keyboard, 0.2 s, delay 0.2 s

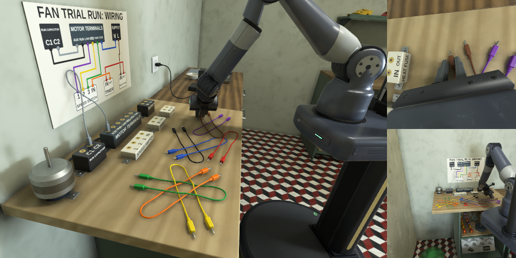R 53 373 905, -6 77 64, 100 0 10, 19. Base. Camera 388, 3 44 90, 100 -6 0

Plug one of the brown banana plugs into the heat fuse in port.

> x19
